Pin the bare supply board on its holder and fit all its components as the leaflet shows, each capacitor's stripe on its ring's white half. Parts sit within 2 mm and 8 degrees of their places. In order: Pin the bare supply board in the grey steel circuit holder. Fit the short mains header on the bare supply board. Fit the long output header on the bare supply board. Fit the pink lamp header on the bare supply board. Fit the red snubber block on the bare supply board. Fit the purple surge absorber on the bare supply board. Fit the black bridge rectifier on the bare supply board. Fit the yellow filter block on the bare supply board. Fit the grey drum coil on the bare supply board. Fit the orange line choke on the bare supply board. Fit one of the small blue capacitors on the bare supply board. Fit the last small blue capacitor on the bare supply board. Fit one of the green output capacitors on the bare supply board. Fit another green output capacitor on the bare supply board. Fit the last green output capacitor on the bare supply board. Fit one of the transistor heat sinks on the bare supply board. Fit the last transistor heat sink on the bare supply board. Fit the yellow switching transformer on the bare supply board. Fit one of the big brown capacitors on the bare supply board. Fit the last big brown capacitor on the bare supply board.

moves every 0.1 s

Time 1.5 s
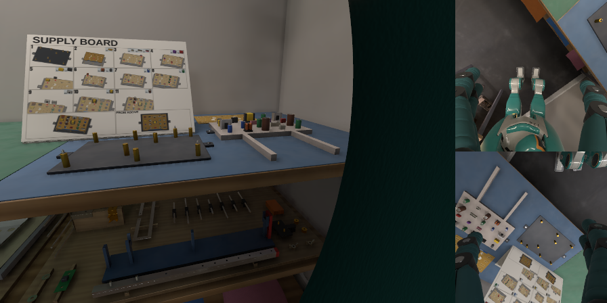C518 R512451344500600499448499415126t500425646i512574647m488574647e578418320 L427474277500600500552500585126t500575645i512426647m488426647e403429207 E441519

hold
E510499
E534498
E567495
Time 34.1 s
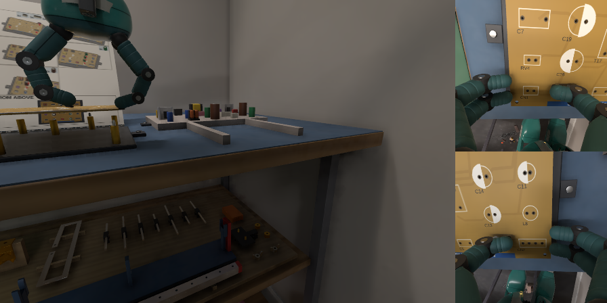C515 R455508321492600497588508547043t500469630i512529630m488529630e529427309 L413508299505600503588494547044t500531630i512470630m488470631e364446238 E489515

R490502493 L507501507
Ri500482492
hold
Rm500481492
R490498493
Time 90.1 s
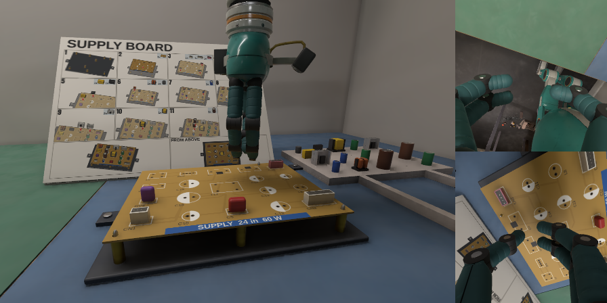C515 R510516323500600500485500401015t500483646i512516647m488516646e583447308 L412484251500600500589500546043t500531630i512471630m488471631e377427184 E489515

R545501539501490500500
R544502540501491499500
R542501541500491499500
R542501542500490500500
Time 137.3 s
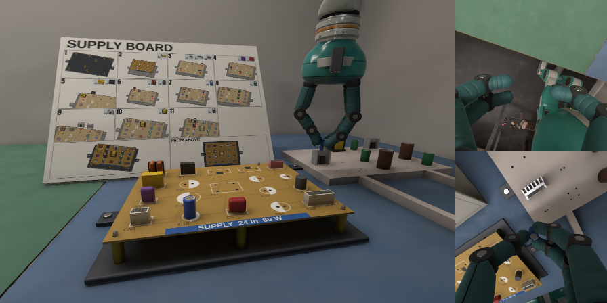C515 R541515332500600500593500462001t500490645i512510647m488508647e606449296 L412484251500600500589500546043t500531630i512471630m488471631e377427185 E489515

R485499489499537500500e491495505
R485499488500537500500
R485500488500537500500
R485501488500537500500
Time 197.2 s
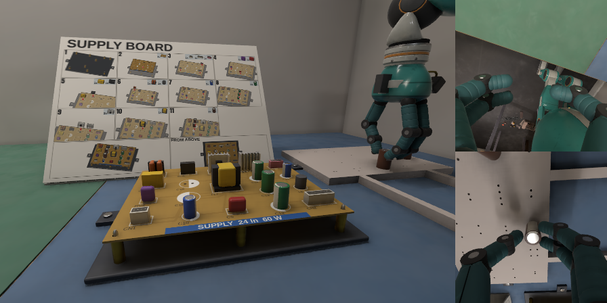C515 R575522341500600500520500402019t500481646i512517647m488518647e620448283 L412484251500600500589500546043t500531630i512471630m488471631e377427185 E489515

Rt500505500i500494500m500495500
Rt500505500i500494500m500495500
Rt500500499i500497500m500500499
Rt500505498i500497498m500496498
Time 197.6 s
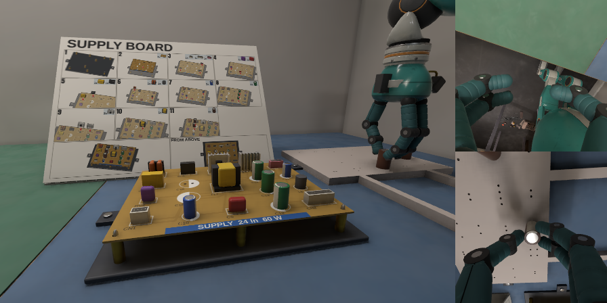C515 R575522341500600500520500402015t500483646i512514648m488516647e620448283 L412484251500600500589500546043t500531630i512471630m488471631e377427185 E489515

Rt500509496i500494497m500493497
hold
R499495500m500494498
R499487500
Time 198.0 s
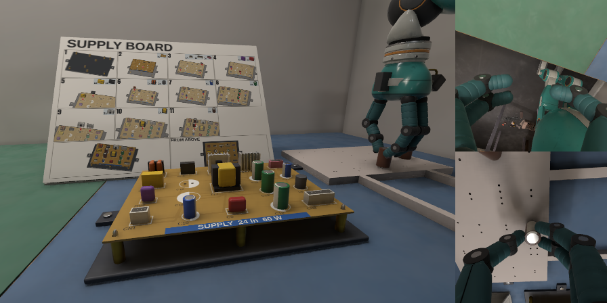C515 R575520341500600500520500402013t500484645i512513647m488516646e620448283 L412484251500600500589500546043t500531630i512471630m488471631e377427185 E489515

R491480497
R476478492
R461482488
R451489484e484494516
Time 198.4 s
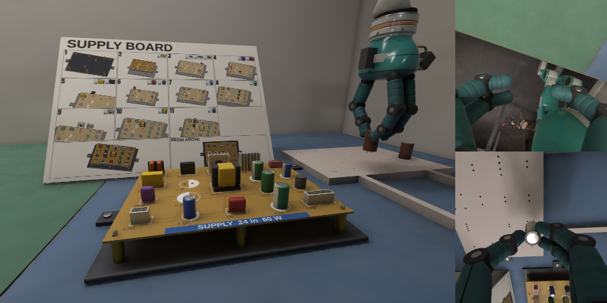C515 R565513338500600500520500402013t500484645i512513647m488516646e618446285 L412484251500600500589500546043t500531630i512471630m488471631e377427185 E489515

R447494483e479494520
R446496482e476497522
R446496482e473498523
R446495482e470497523
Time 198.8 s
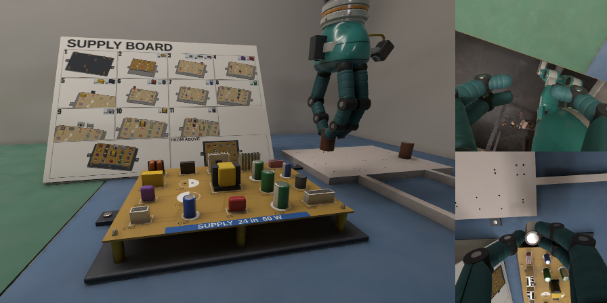C515 R539510329501600500520500402013t500484645i512513647m488516646e607444294 L412484251500600500589500546043t500531630i512471630m488471631e377427185 E489515

R446495483e467495522
R446496482e462496522
R446495482e459495520
R446494483
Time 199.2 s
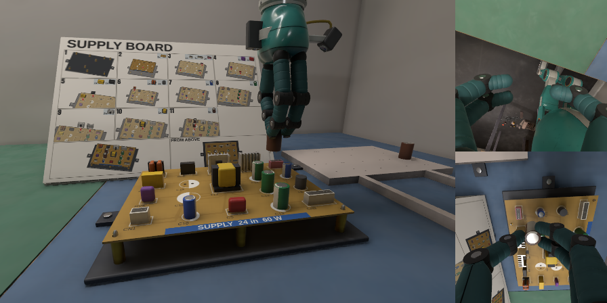C515 R515508321501600500520500402013t500484645i512513647m488516646e590442304 L412484251500600500589500546043t500531630i512471630m488471631e377427185 E489515

R447495483
R446495482
R450501483
R458510486
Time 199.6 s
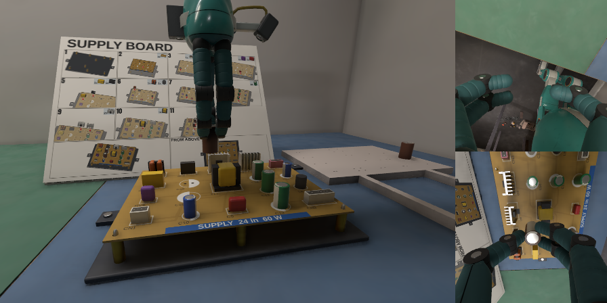C515 R495507314501600500520500402013t500484645i512513647m488516646e569441310 L412484251500600500589500546043t500531630i512471630m488471631e377427185 E489515

R471517491500500501500
R488520496
R498516499t500509497i500494498m500493498e498504501
Re501500500
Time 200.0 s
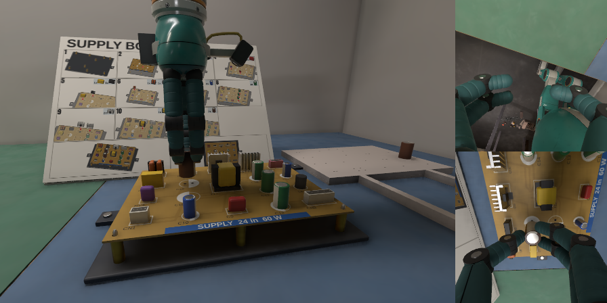C515 R487515312500600500520500402013t500485645i512513647m488516646e561445311 L412484251500600500589500546043t500531630i512471630m488471631e377427185 E489515

hold
Rt500508497
hold
R501501500
R501502500500502500500
R500503500
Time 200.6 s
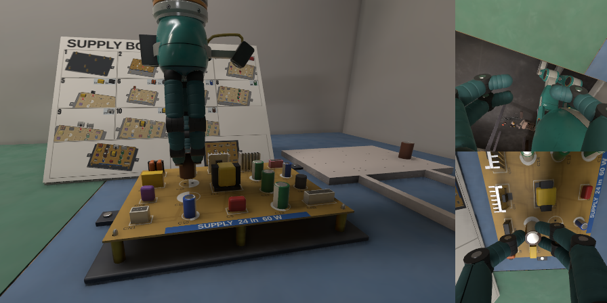C515 R488515312500600500519500402013t500485645i512513647m488516647e562445311 L412484251500600500589500546043t500531630i512471630m488471631e377427185 E489515

R500503500
R500504500
R500506500
R500505500
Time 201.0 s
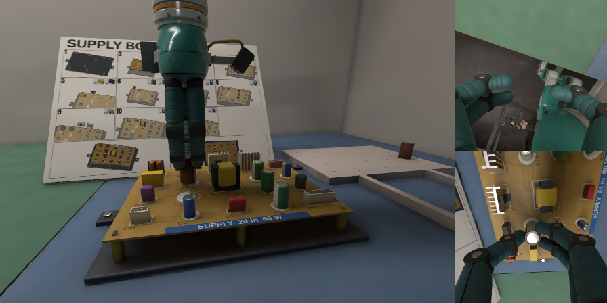C515 R488517312500600500519500402013t500485645i512513647m488516647e562446312 L412484251500600500589500546043t500531630i512471630m488471631e377427185 E489515

R500502500
hold
R500500500
hold
Rt500504499i500497499m500496499
Rt500501500i500499500m500499500
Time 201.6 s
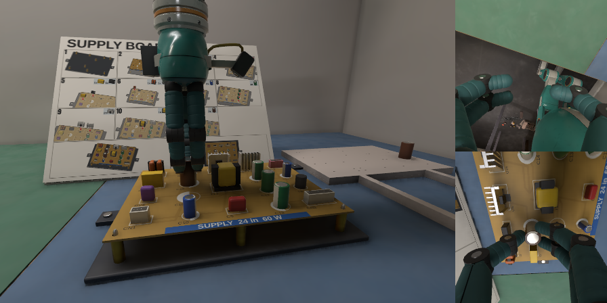C515 R488517312500600500519500402013t500485645i512513647m488516647e562446312 L412484251500600500589500546043t500531630i512471630m488471631e377427185 E489515

Rt500498500i500502500m500502500
Rt500497500i500503500m500503500
Rt500496500i500504500m500504500
Rt500497500i500504500m500504500
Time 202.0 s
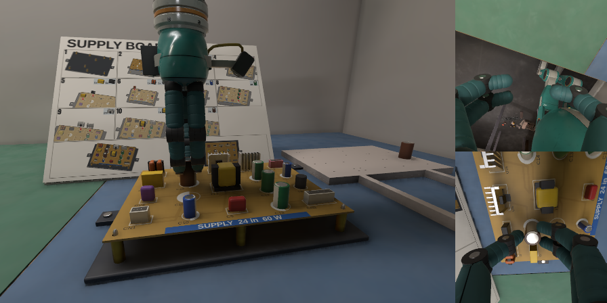C515 R488517312500600500519500402018t500482646i512515647m488518647e562446312 L412484251500600500589500546043t500531630i512471630m488471631e377427185 E489515

Ri500504500m500501500
hold
hold
hold
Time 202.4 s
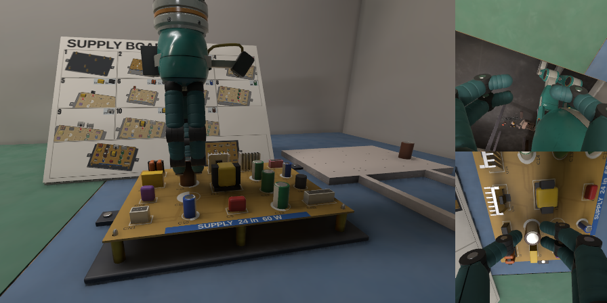C515 R488517312500600500519500402023t500479646i512520647m488520647e562446312 L412484251500600500589500546043t500531630i512471630m488471631e377427185 E489515

R501495501
R503486501500501500500
R514483506500504500500
R532487513500508500500
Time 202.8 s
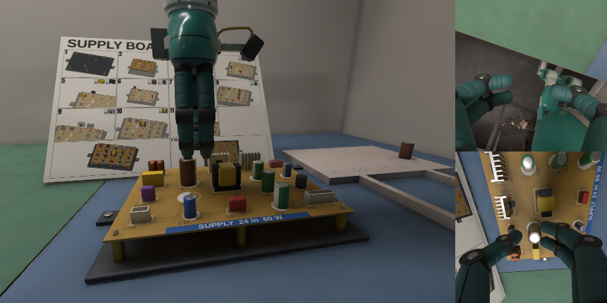C515 R492512314500600500514500401023t500479646i512520647m488520647e565444311 L412484251500600500589500546043t500531630i512471630m488471631e377427185 E489515

R547493518500512500500
R554498521500514500500
R555501522499515500500e548498485
R555501522499515500500
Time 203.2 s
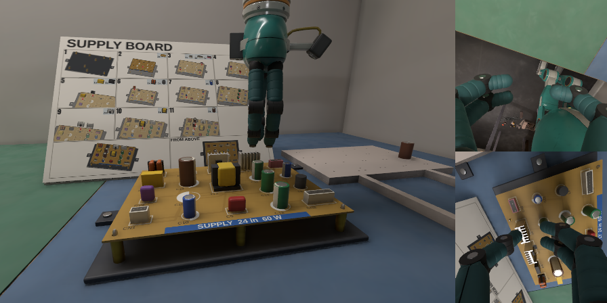C515 R516511323499600500493500400023t500479646i512520647m488520647e586443306 L412484251500600500589500546043t500531630i512471630m488471631e377427184 E489515

R556501522500515499500
R557502522500515499500
R556501522500514500500
R556501523500514499500
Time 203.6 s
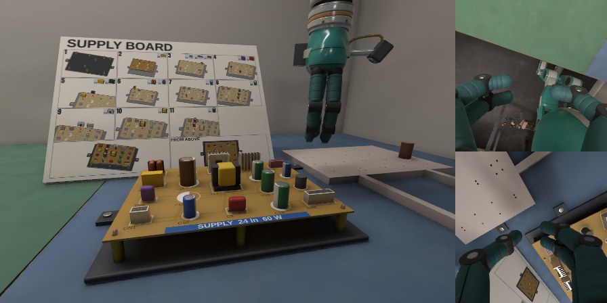C515 R537512332499600500473499404023t500479646i512520647m488520647e604444297 L412484251500600500589500546043t500531630i512471630m488471631e377427184 E489515

R555501523500515499500e525499480
R555501522500515499500
R555500522501514500500
R556502522501514500500
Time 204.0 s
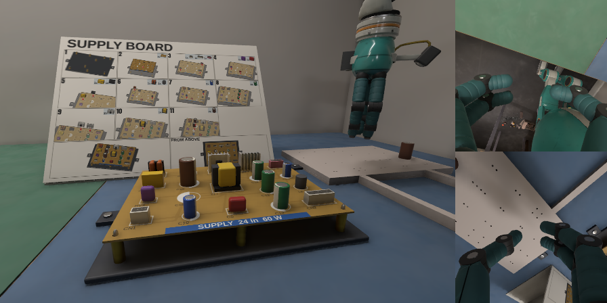C515 R565512343499600500450500413023t500479646i512520647m488520647e614445288 L412484251500600500589500546043t500531630i512471630m488471631e377427185 E489515

R556501522500515499500
R555501522500515499500
R553501521500514500500
R552502520500514500500e503502497
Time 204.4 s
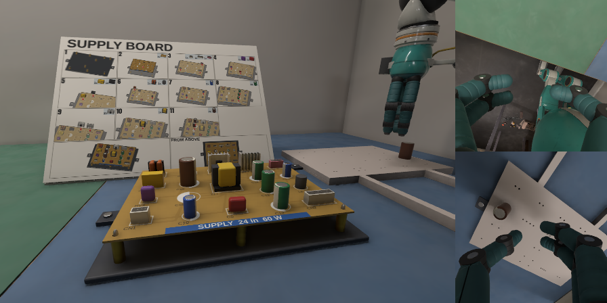C515 R589513353499600499432499427023t500479646i512520647m488520647e619447284 L412484251500600500589500546043t500531630i512471630m488471631e377427184 E489515

R541505516501511499500e500501501
R525511510501506499500
R512511505500503499500
R503506502
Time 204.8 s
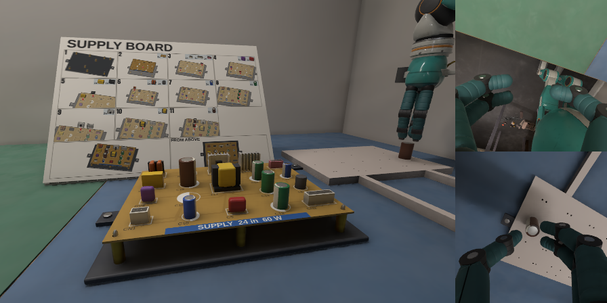C515 R599516356500600500426500433023t500479646i512520647m488520647e618448285 L412484251500600500589500546043t500531630i512471630m488471631e377427185 E489515

hold
hold
hold
R500504500
R500510500
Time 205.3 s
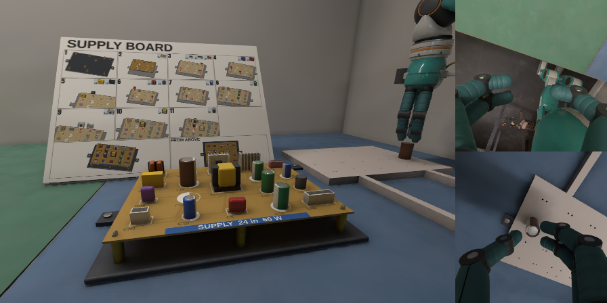C515 R599517357500600500426500433023t500479646i512520647m488520647e618448285 L412484251500600500589500546043t500531630i512471630m488471631e377427185 E489515

R500512500
R500511500
R500507500
hold
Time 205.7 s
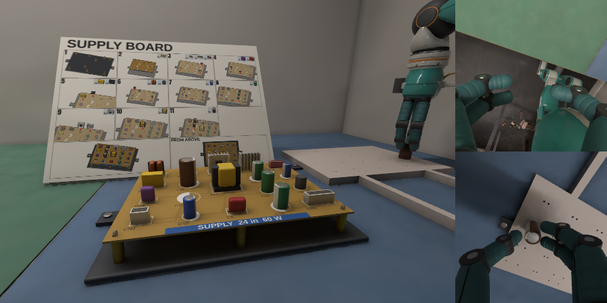C515 R599522357500600500426500433023t500479646i512520647m488520647e618450285 L412484251500600500589500546043t500531630i512471630m488471631e377427185 E489515

hold
Rt500505500i500495500m500496500
Rt500506500i500494500m500495500
Rm500495500
Rt500506500i500494500m500495500
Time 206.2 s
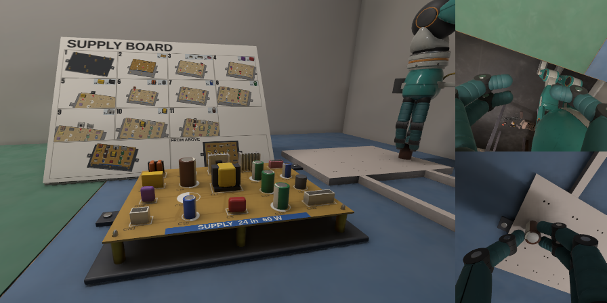C515 R599522357500600500426500433015t500484646i512515647m488517647e618450285 L412484251500600500589500546043t500531630i512471630m488471631e377427185 E489515

Rt500502499i500499499m500498499
Rt500506497i500496498m500496498
R500501500t500510496i500493497m500493497
Rt500512495i500491497m500491497
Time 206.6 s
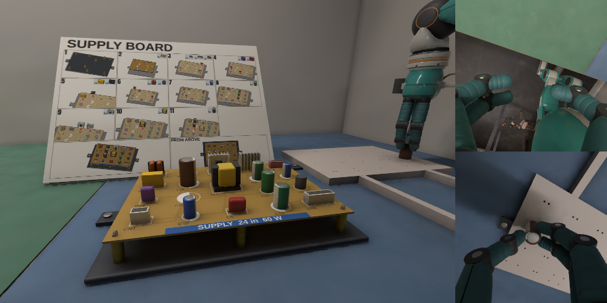C515 R599522357500600500426500433013t500485646i512514647m488516647e618450285 L412484251500600500589500546043t500531630i512471630m488471631e377427185 E489515

R500498500
R499490500m500490497
R496481498500497500500
R483478491500486500500
